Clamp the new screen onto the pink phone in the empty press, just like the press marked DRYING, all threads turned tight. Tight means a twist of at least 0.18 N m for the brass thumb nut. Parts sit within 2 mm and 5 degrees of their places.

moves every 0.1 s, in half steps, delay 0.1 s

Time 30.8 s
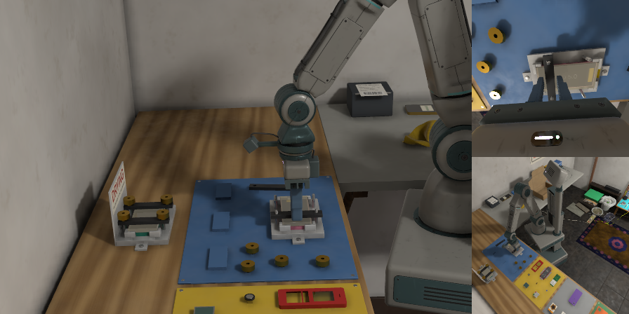C522 R521663562500600500502500600026e578538568

R500466510
R496464522500502500504
R490476548500504500500
R485492575500506500504
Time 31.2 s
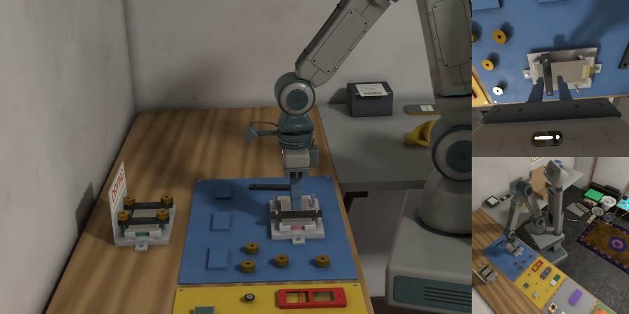C522 R520656565500600500503500600030e583536568

R480500601500506500500
R476500618500508500500
R476502626500508500500
R477506624500508500500
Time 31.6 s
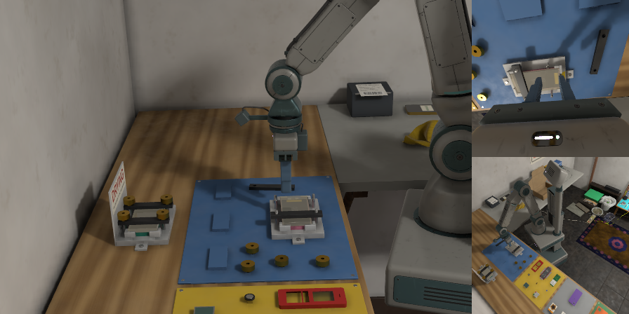C522 R515656587500600499508501600034e578538574

R481518609500506500500
R484528589502506501500
R488528557
R494520531503502500500
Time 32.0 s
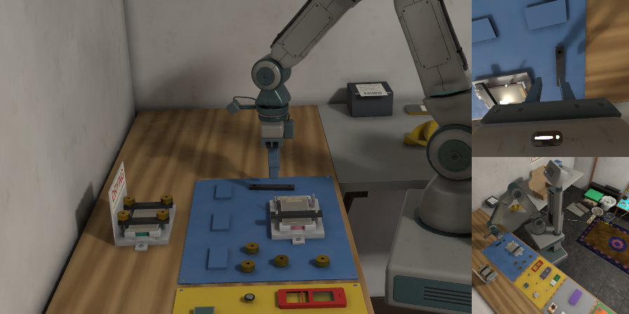C522 R511660606500600499512501599034e571541581

R499510512
R498504503
hold
hold
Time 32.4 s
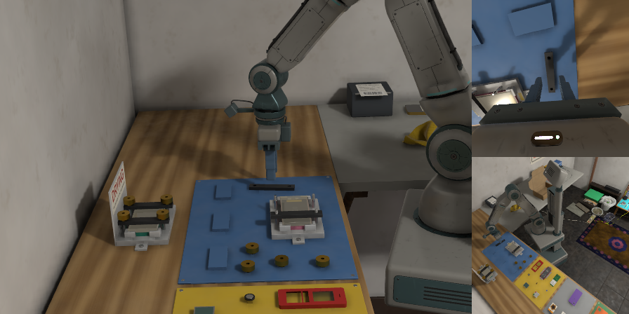C522 R510663611500600500513500599034e568543584

R500512500
R500524500499502502500
R500532500
R500532500
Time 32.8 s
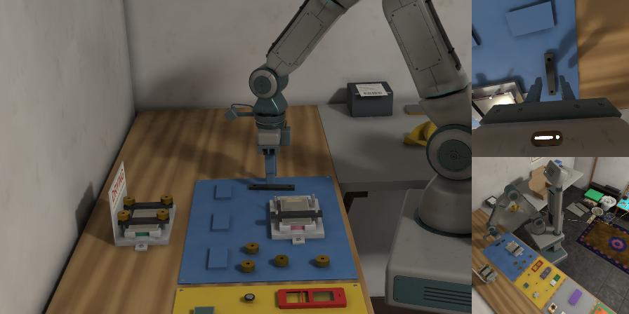C522 R510667611499600500514501599034e566544585

R500524500
R500516500
hold
R500502500
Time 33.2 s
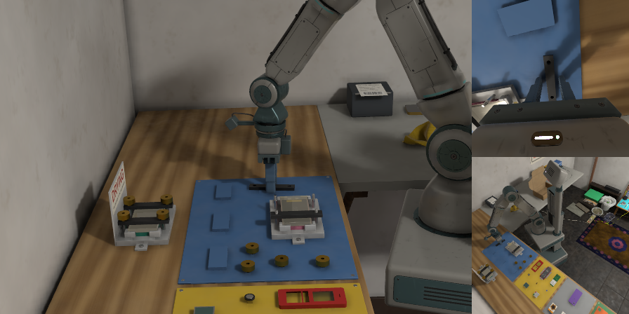C522 R510670611499600500514501599034e563545586

hold
hold
R500500500500500500475
hold
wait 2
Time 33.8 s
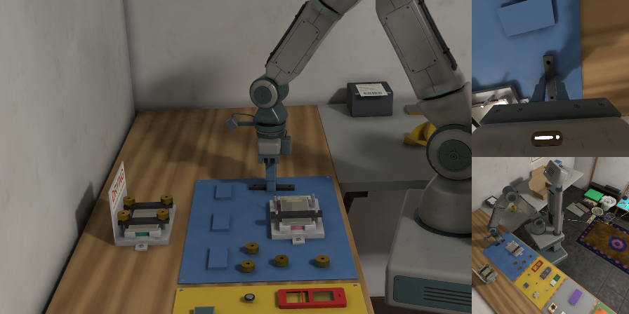C522 R510671611499600500514500599017e563545586

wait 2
R500490500
R501476498
R503454492
R508438481500498500500
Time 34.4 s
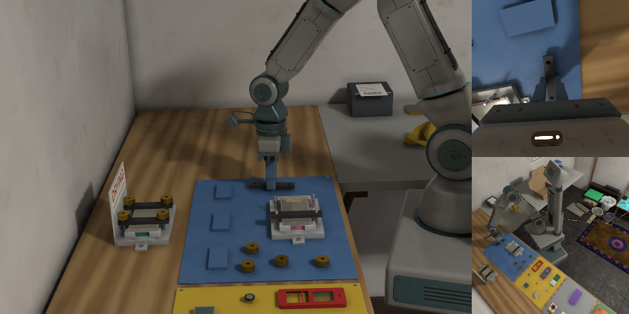C522 R510668611499600500514500599017e565544586

R513440457500494500500
R522454433500492500500
R529476411500492500500
R533492399498490499500
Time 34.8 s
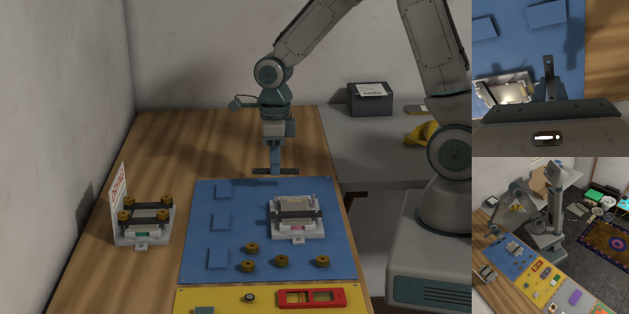C522 R514656600499600500510500600017e578538576

R531502405498490499500
R525506423500492500500
R517510450500494500500
R509514472
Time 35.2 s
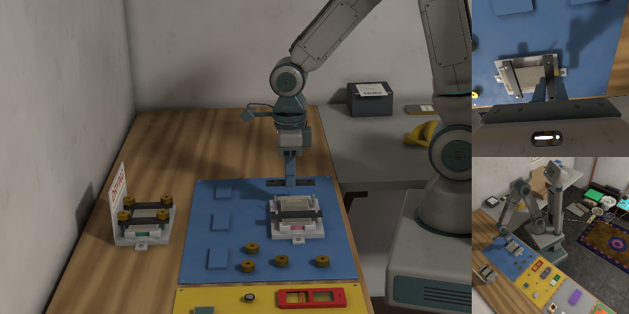C522 R520657582499600500503500600017e583537570

R504510488
hold
hold
hold
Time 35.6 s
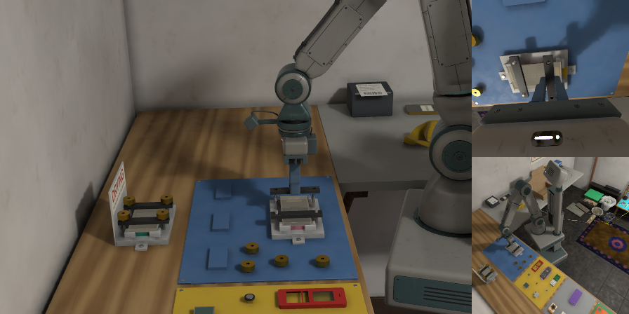C522 R521658579499600500503500600017e583537570

R499500502
R499502502
R499506502
R499508502
R500510500
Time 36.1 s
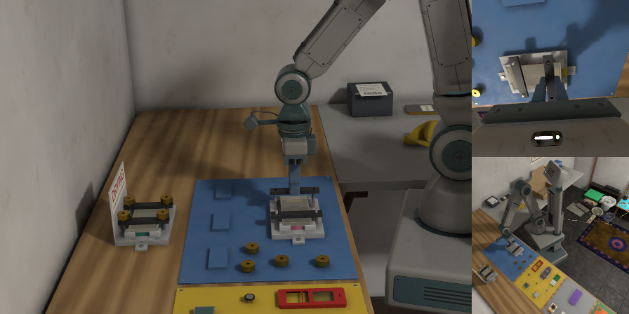C522 R521659579499600500503500600017e582537571

R500510500
R500510500
R500510500
R500510500
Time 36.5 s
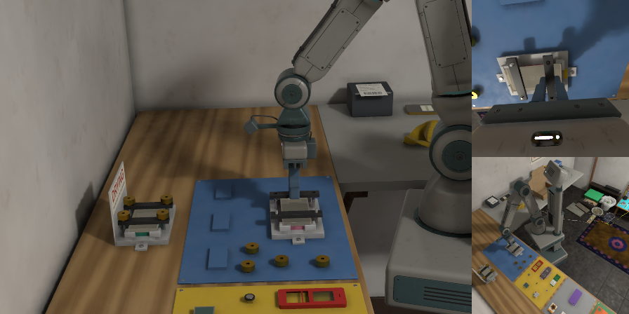C522 R521661579499600500503500600017e580537571

R500510500
R500510500
hold
hold
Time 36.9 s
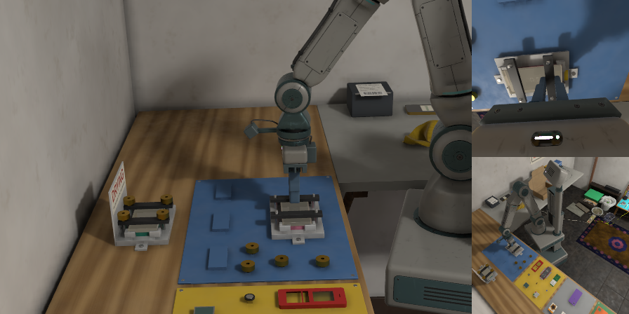C522 R521663579499600500503500600017e578538572

hold
R500500500500500500510
R500500500500500500509
hold
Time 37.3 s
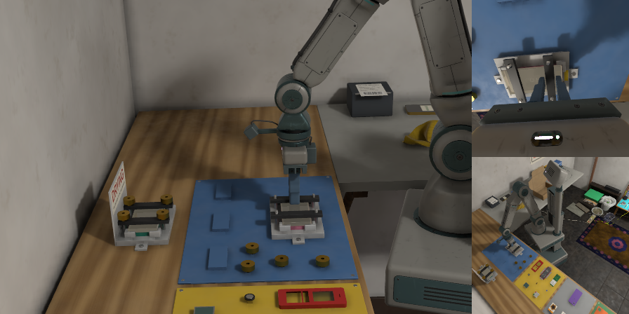C522 R521663579499600500503500600027e578538572

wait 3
R500490500
R498478499500498500500
R495466494500488500500
R491464483500474500507
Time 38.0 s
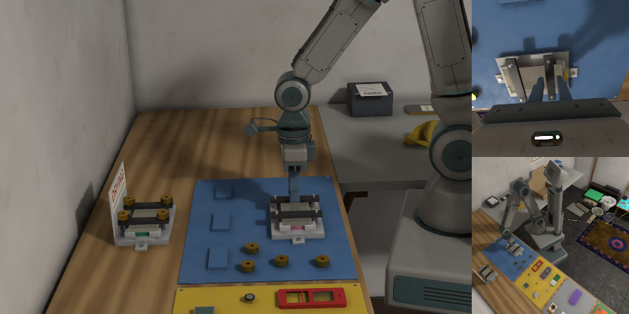C522 R521660579499600500501500600026e581537571

R477476462500452500500
R463490440500430500507
R449500419500416500500
R441500406500410500500
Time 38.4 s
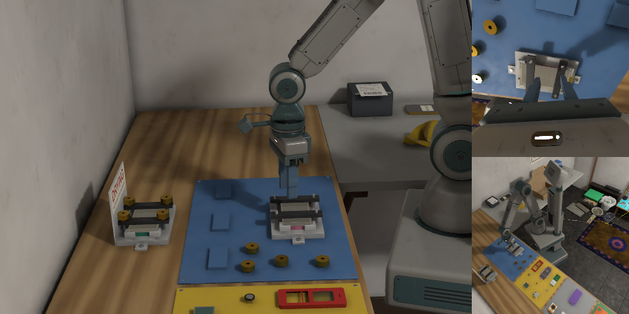C522 R516656572499600500469500595040e581537570

R439500399500408500500
R439502402500410500500
R448510414500414500500
R457518431500422500500
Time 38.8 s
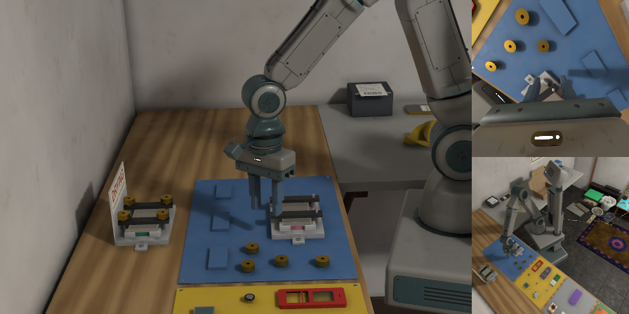C522 R503656549500600500413500549040e566542568

R472522455500442500500
R486518476499466502500
R495510491499486502500
R498504499
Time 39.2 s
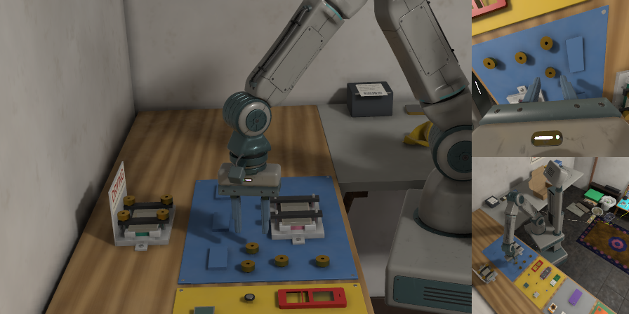C522 R498660540500600500401500515040e560545568

hold
hold
R500512500500496500500
R501526498500494500500
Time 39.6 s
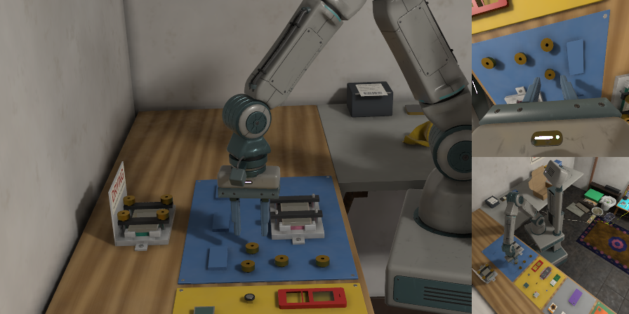C522 R498661540500600499401500514040e559545568

R501536498500494500500
R501536498500494500500
R500528500
R500518500
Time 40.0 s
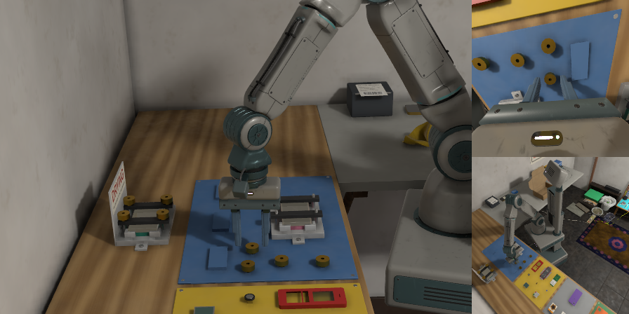C522 R498668540500600499400500509040e554548568

hold
hold
R500500500
hold
R500500500500500500476
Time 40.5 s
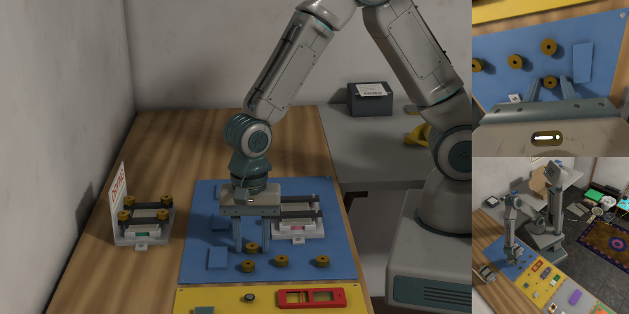C522 R498670540500600499400500509040e553548568

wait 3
R500500500500500500491
hold
hold
R500490500
R502476501500498500500
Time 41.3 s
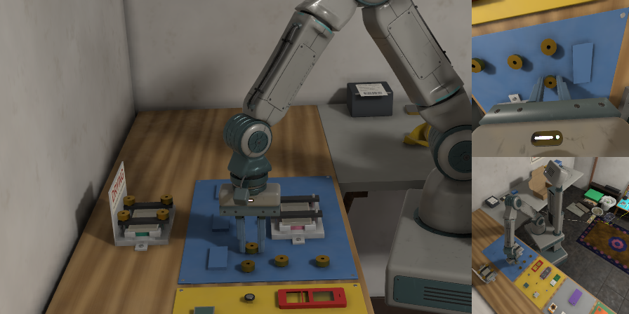C522 R498670540500600500400500509024e553548568

R503454505500490500500
R507438511500478500500
R513440523500454500500
R521454534500432500500
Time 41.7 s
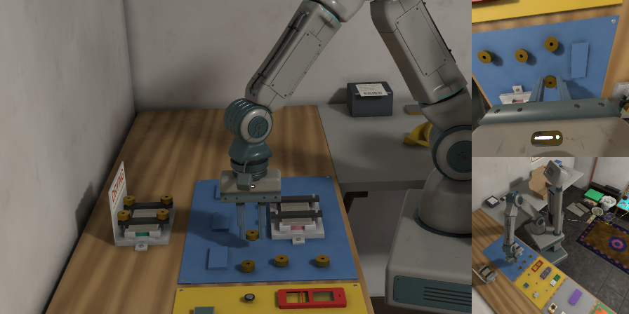C522 R498661541500600500400500501024e559545569

R528476545500418500500
R532492553501414498500
R534500557501412498500
R533502556500410500500
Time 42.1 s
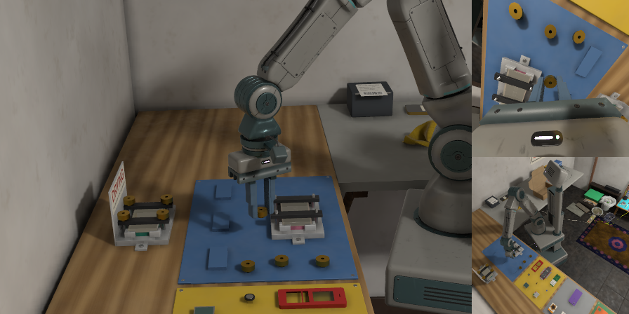C522 R504655551500600500419500442024e570541575

R530502549500414500500e530494523
R525504540500424500500
R515510527500444500500
R507514513500466500500
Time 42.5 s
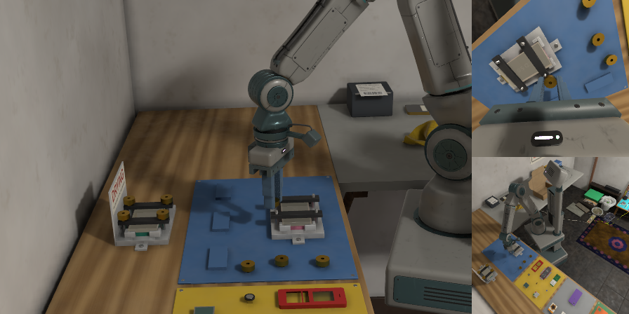C522 R510656561500600499464499407024e575540579

R503510505501484498500
hold
hold
R500500500
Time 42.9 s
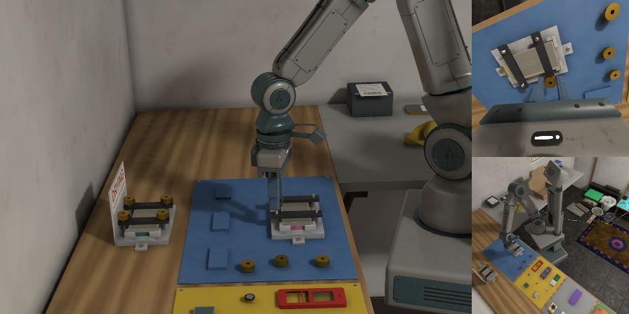C522 R511657562500600500475500403024e574540580

hold
R500502500
R501504498499500502500
R501506498
R500506500
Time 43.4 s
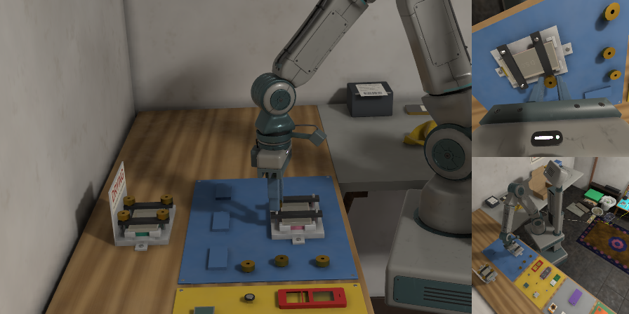C522 R511658562500600499475499403024e574540580

R499508502
R500508500
hold
R500500500
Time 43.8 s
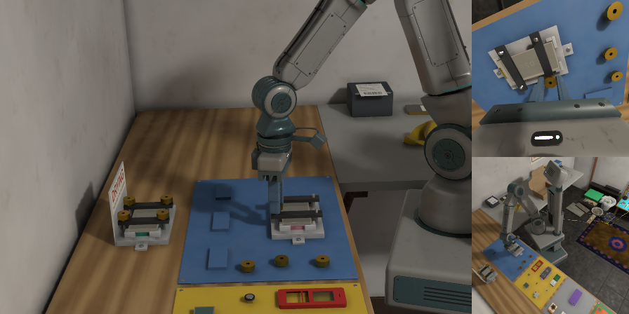C522 R511659562500600499475499403024e573541581

hold
hold
R500500500500548500500
R500500500500596500500
R500500500500616500500
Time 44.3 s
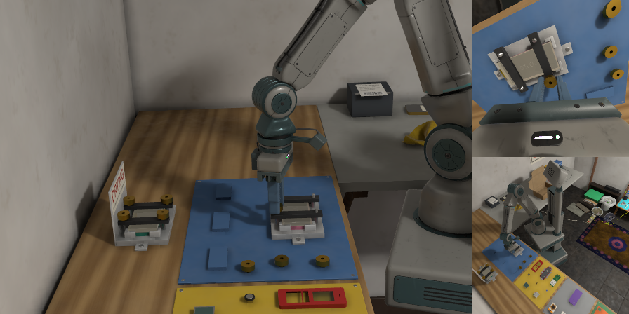C522 R511659562500600499453499412024e573540579

R500500500500618500500
R500500500500620500500
R500500500500618500500
R500500500500618500500
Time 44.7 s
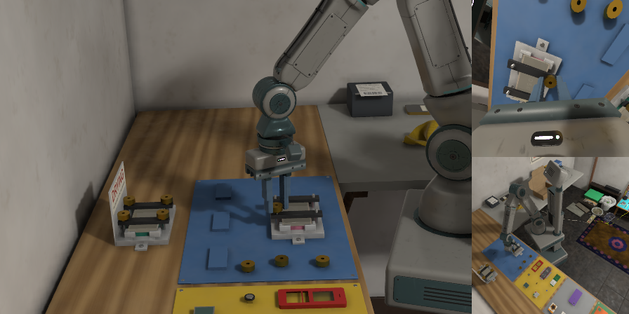C522 R511659562500600500402500478024e573540574

R500500500499620502500
R500500500499620502500
R500500500499618502500
R500500500500618500500
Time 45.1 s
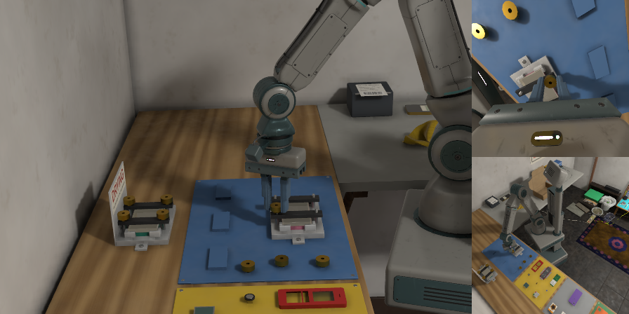C522 R511660562500600500420500560024e574539571

R500500500497620500500
R500500500499620502500
R500500500498618499500
R501500498498620499500
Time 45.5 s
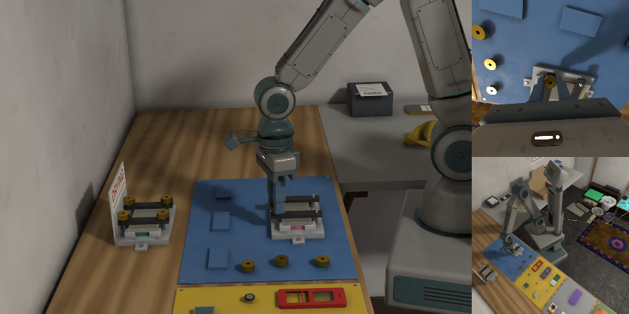C522 R511660562499600500483500599024e574539569

R501500498498620499500
R501500498498618499500
R501500498498618499500
R501500498498620499500
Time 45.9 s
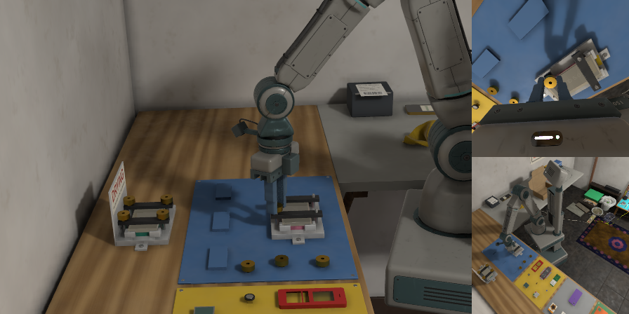C522 R511660562500600500572500569024e574539567

R501500498498620499500
R501500498499620502500
R501500498500620500500
R501500498498620499500
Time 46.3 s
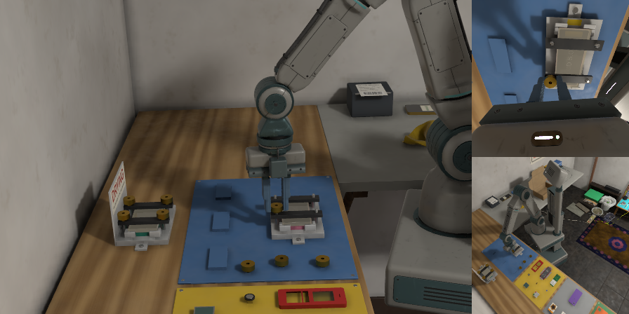C522 R511660562500600500600500500024e574539565

R501500498497618500500
R501500498498618499500
R501500498500612500510
R501500498500578500500
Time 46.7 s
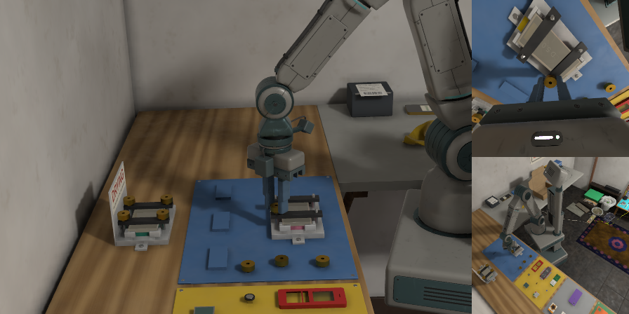C522 R511660562500600499556500417029e574539562

R500500500500530500500
R499500502500464500500
R500500500500410500500
R500500500500384500500
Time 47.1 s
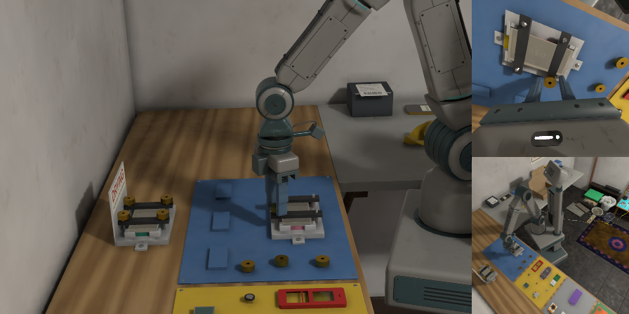C522 R511660562499600500553500415034e574539563

R500500500500380500500
R500500500500380500500
R499500502500380500500
R499500502500378500500
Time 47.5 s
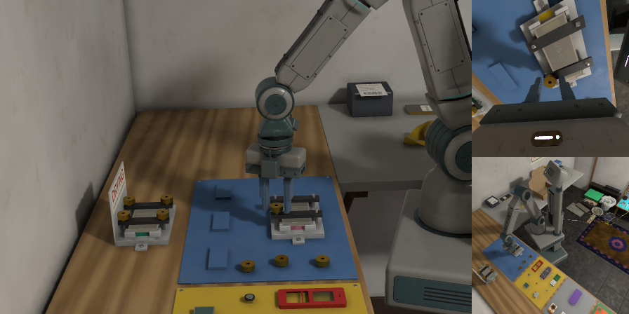C522 R511660562500600499599500486034e574539565

R500500500500378500500
R500500500500380500500
R500500500502380501500
R500500500502380501500
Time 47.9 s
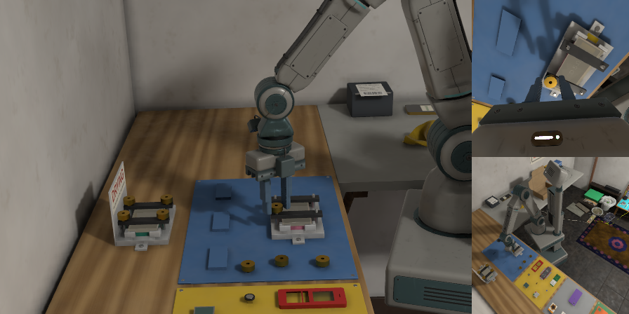C522 R511660562500600499581501559034e573539566

R502500501500380500500
R502500501500380500500
R500500500500380500500
R500500500502380501500
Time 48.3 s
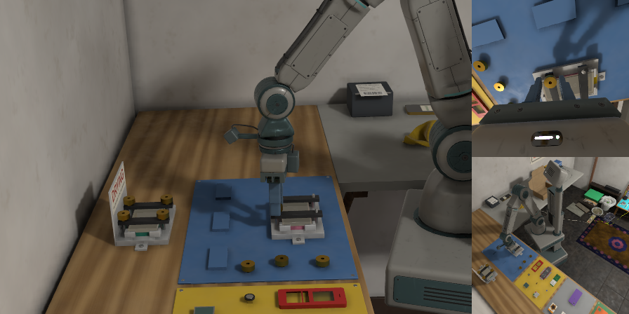C522 R511660562499600499495501600034e574539569

R500500500502380501500
R500500500501380498500
R500500500501380498500
R500500500500380500500
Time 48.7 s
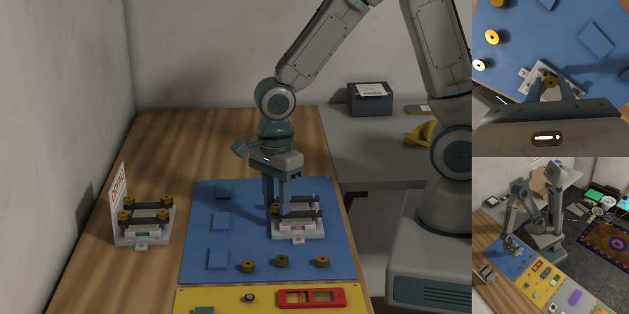C522 R511660562500600499427500569034e573539571

R500498500500380500500
R500498500500380500500
R500500500500380500500e499502524
R500500500500380500500
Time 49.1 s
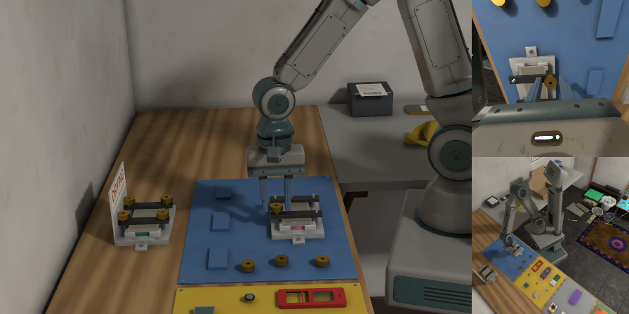C522 R511660562500600499403500477034e573540575

R499500502500380500500
R500500500499380502500
R500500500499388502500
R500500500500428500500
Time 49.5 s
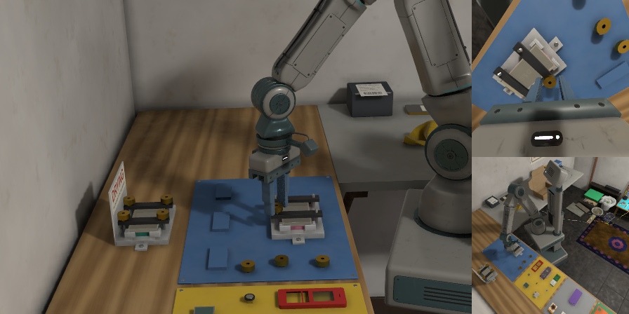C522 R511660562500600499446499416034e573540579

hold
R500500500500496500500
hold
hold
